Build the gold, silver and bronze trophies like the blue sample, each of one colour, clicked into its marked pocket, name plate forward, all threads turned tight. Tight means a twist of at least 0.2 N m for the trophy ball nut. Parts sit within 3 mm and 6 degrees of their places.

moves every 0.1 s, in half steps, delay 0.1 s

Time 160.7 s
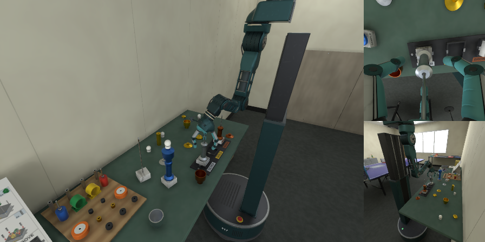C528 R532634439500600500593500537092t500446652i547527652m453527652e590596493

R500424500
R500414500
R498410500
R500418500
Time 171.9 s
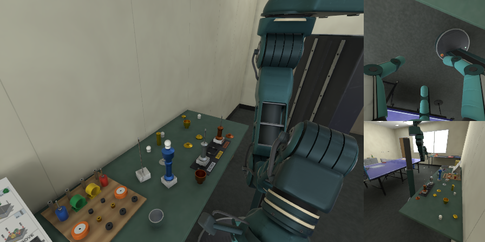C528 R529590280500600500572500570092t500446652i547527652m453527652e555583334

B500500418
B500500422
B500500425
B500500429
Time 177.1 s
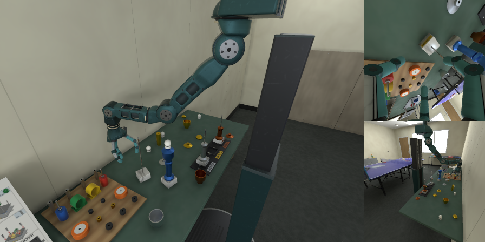C528 R432640419539585464566447447092t500446652i547527652m453527652e486577420

R526550557496530489500
R518538539495524491500
R513526522497516495500
R512520502500508498500
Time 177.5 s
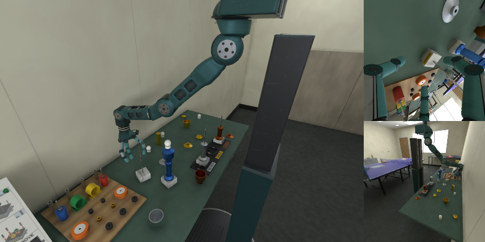C528 R437651432536579450547439437092t500446652i547527652m453527652e484573430

R512518490
R508512487
R505506493500500500500
hold
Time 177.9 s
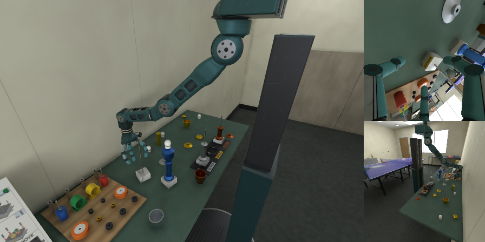C528 R439654430536579450545439435092t500446652i547527652m453527652e486575429

hold
hold
Rt500521500
Rt500515504
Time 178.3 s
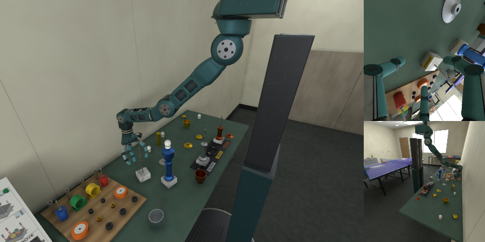C528 R440655430536579450545439435092t500446652i547527652m453527652e486575429

Rt500524499
Rt500532489
Rt500536482
Rt500530482
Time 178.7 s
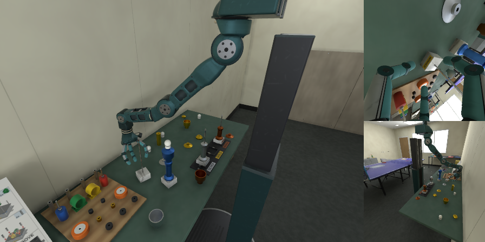C528 R440655430536579450545439435072t500475651i547527652m453527652e486575429

Rt500523484
Rt500519486
Rt500517486
Rt500516486
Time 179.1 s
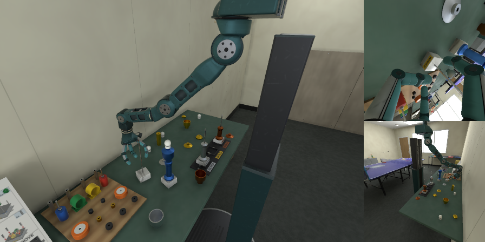C528 R440655430536579450545439435063t500511629i547527652m453527652e486575429

Rt500512482
hold
R501502496t500502494
R511510483t500500496
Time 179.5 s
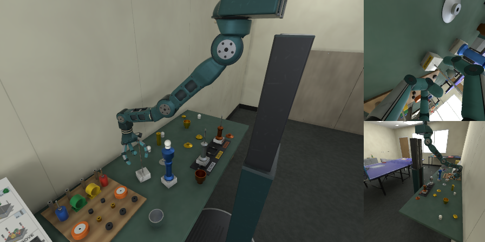C528 R440655430536579450545439435074t500528609i547527652m453527652e486575429

R521522471
R528530460t500500496
R529532458t500500496
R526532464
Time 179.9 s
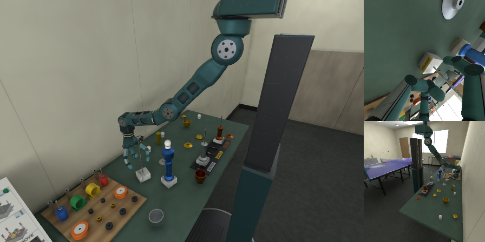C528 R443658425536579450545439435074t500528605i547527652m453527652e490580425

R520532473t500500499
R513530482
R508528487t500500501
R503516494t500500501
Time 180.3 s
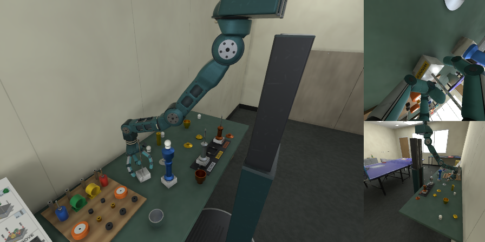C528 R448665418536579450545439435074t500528602i547527652m453527652e494583422

Rt500500502
Rt500501502
Rt500501502
Rt500501502i490494500m510494500
Ri491495502m510494502
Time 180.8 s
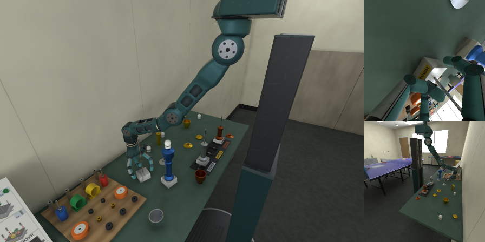C528 R448667418536579450545439435075t500529605i547527652m453527652e494582422

Rt500500501i491495502m509495502
Ri491495501m509495501
Ri490494500m511494500
Ri489494499m511494499
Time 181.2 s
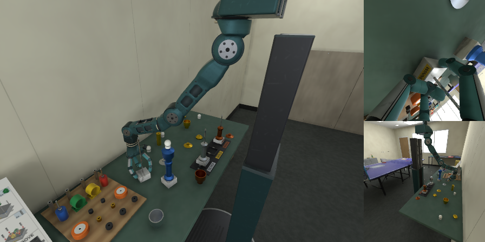C528 R448667418536579450545439435059t500530606i537521654m464521654e494582422

Ri489494499m512493499
R500502500i489493499
hold
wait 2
R500492502500502500500
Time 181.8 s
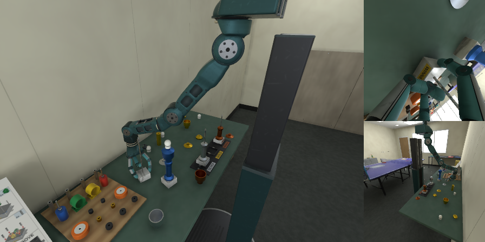C528 R448667418536579450545438436057t500530606i535520655m466520655e493582422

R501480504500504500500
R502472514498512500500
R502468527498520500500
R503462543498528498500
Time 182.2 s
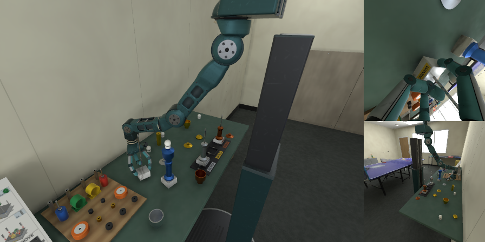C528 R448663420532579447541438433057t500530607i535520656m466520656e496584422

R506458556498532498500
R506456564498534498500
R508456566500534498500
R508454566500536498500
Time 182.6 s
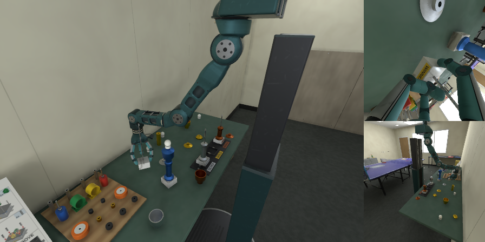C528 R449655431520578441524437426057t500530606i535520656m466520656e501586427

R508454564500536498500
R508454564498536500500
R508454564500534500500
R510454564500534500500
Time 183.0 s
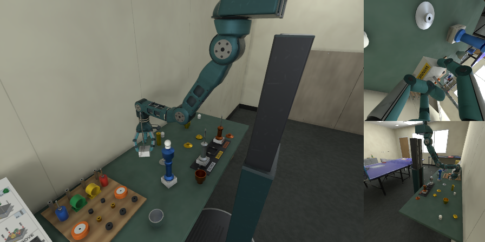C528 R450645445504578437504437422057t500530606i535520656m466520656e505587432

R510454564500534500500
R510452564500536500500
R511452562500536500500
R511454562500536500500
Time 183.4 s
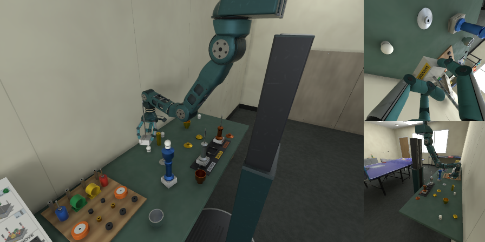C528 R451636458487578439484438423057t500530607i535520656m466520656e507586438

R511454560500534500500
R511456558500532500500
R510460552500530500500
R508468540500524500500
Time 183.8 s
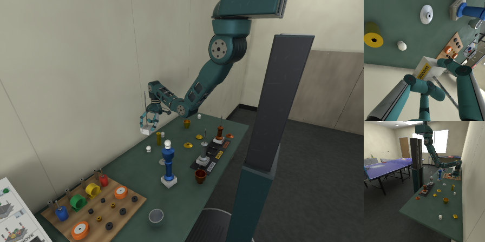C528 R453627471473578444465438430057t500530606i535520656m466520656e508584444

R506476527500516500500
R504486515
R501494504500502500500
hold
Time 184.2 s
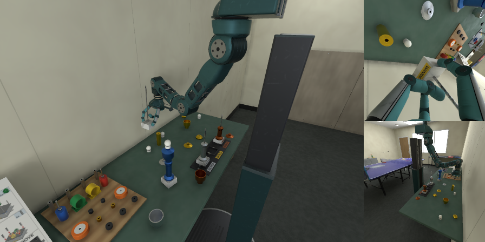C528 R454623476467578447458438433057t500529607i535520656m466520656e509583447

hold
hold
B499500500
B490500500
R502498500 B475500500
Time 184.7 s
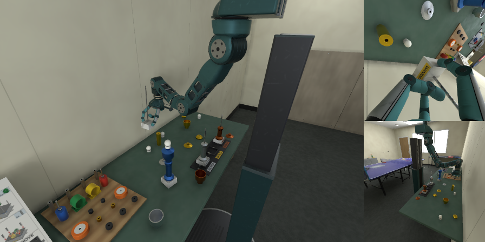C528 R454623476467579448458438433057t500530606i535520656m466520656e509583447

B462500500
B457500500
B462500500
B476500500
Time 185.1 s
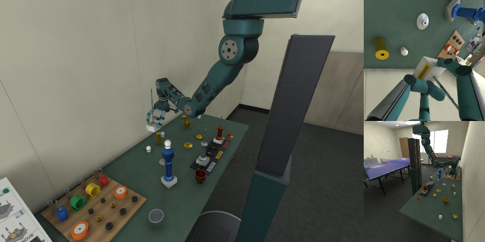C528 R465623469468579447458438433057t500530606i535520656m466520656e520583440

hold
hold
hold
hold
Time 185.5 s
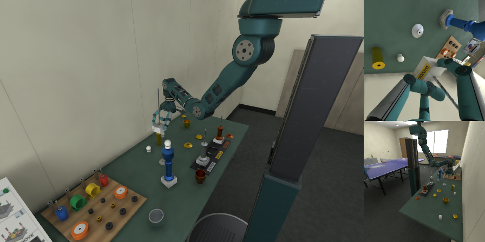C528 R471623466467579448459438433057t500530606i535520656m466520656e526583437

hold
hold
hold
hold
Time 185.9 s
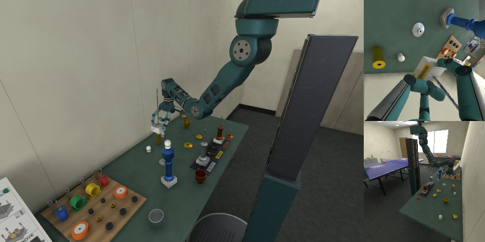C528 R471623466467579448459438433057t500530606i535520656m466520656e525583437

hold
R498500502
R506498499
R520502499500508500500
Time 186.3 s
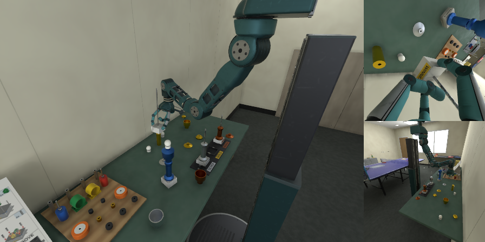C528 R470623466467579447458438433057t500529607i535520656m466520656e525583437

R536510504498516500500
R554520506496526499500
R568526508496534499500
R576528506496536499500
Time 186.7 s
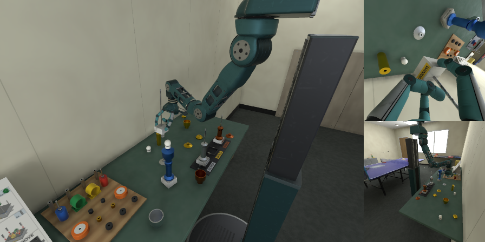C528 R477625467462578451451438439057t500530606i535520656m466520656e530586435

R578528504496538499500
R579528502498538500500
R579530502498538500500
R579530502498538500500
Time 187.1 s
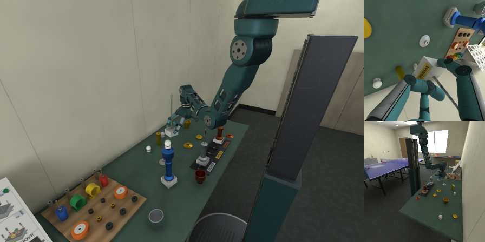C528 R493632468450577461436437456057t500529607i535520656m466520656e542592428

R577530502498538498500
R577528500500538498500
R577528498500538498500
R575526497500538500500
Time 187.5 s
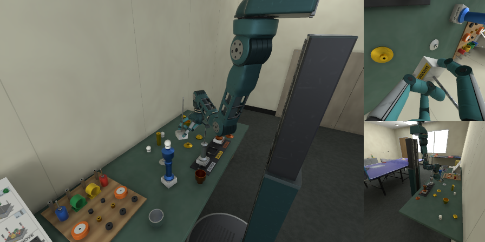C528 R508638469442577476426437476057t500530606i535520656m466520656e552596418

R573526497500538500500
R573526497500540498500
R574528495498540498500
R574526495500538498500
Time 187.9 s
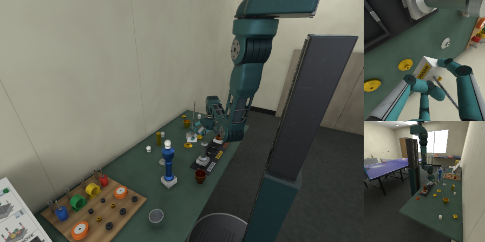C528 R526645469437578496422437500057t500530606i535520656m466520656e557598406

R572526493500538498500
R569526486500538498500
R568526482502538498500
R563526475503538496500
